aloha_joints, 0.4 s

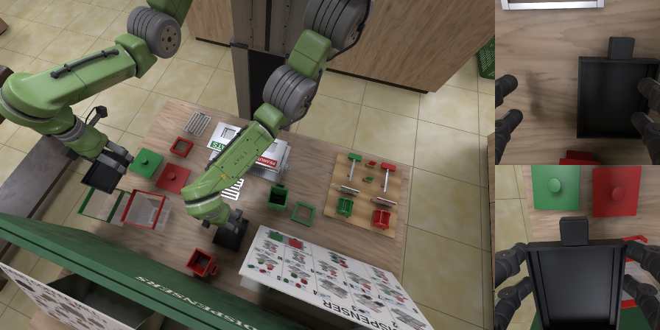R joints 12 -19 70 58 53 -139 -47, 473 -280 1003, 0 0 -100, 2 100 0, 83, tips 18 -51 146, 18 48 146, -18 49 146, -18 -50 146. L joints -22 6 31 47 31 -101 -37, 500 31 832, 0 0 -100, 1 100 0, 109, tips 18 63 147, 18 -62 146, -18 -62 146, -18 63 146. Torso joints 844. Base. Camera 593 190 1575, -37 -17 -91, -34 94 -4
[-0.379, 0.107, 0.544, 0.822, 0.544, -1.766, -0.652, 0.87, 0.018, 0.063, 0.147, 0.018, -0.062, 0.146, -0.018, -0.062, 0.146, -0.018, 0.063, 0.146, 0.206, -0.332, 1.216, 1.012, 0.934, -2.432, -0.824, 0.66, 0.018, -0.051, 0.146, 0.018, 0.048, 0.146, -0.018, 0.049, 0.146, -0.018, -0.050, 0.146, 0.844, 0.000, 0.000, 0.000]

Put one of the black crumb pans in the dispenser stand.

[-0.299, -0.004, 0.613, 0.906, 0.573, -1.833, -0.701, 0.87, 0.018, 0.063, 0.146, 0.018, -0.063, 0.147, -0.018, -0.063, 0.147, -0.018, 0.063, 0.147, 0.205, -0.329, 1.214, 1.011, 0.932, -2.430, -0.825, 0.54, 0.018, -0.013, 0.140, 0.018, -0.006, 0.130, -0.018, -0.005, 0.130, -0.018, 0.006, 0.130, 0.844, 0.000, 0.000, 0.000]
